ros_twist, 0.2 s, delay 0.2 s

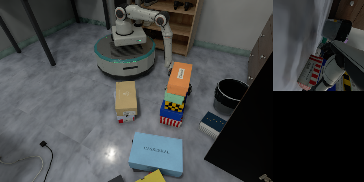R 603 361 63, 78 -49 -39, 53 85 0, 136, tips 21 -34 164, 30 167 165, 6 167 166, -18 168 161, -40 164 133. Base. Camera 1525 -165 1060, -71 13 -70, 20 98 -2

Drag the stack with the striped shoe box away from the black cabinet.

twist: {linear: {x: 0.029, y: -0.015, z: -0.029}, angular: {x: -0.05, y: -0.01, z: 0.01}}
gripper: {position: 0.136}
thumb: {thumb_x: 0.000, thumb_y: 0.000, thumb_z: 0.000}
index: {index_x: 0.000, index_y: 0.000, index_z: 0.000}
middle: {middle_x: 0.000, middle_y: 0.000, middle_z: 0.000}
ring: {ring_x: 0.000, ring_y: 0.000, ring_z: 0.000}
little: {little_x: 0.000, little_y: 0.000, little_z: 0.000}
cmd_vel: {linear: {x: 0.000, y: 0.000}, angular: {z: 0.00}}
